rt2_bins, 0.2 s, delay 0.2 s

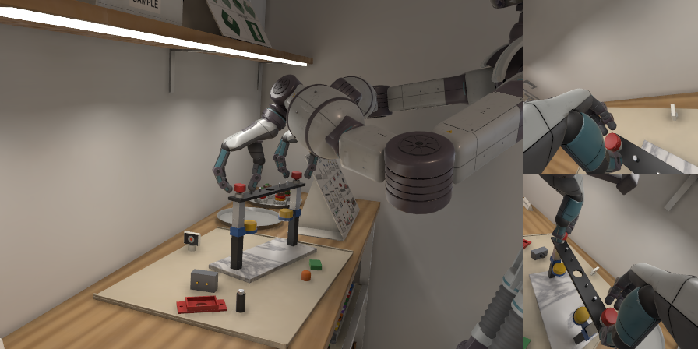R 618 78 1064, 0 0 -100, 98 21 0, 41, tips 21 27 153, 34 89 155, 9 89 154. L 707 323 1064, 0 1 -100, -82 -57 0, 42, tips 21 -27 153, 33 -89 155, 9 -89 154. Base. Camera 304 1468 1327, 28 -94 -19, -95 -30 5

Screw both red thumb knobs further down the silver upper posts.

0 128 128 128 128 129 192 168 128 128 128 128 128 128 128 128 128 128 128 128 128 128 137 169 128 128 128 128 128 128 128 128 128 128 128 128
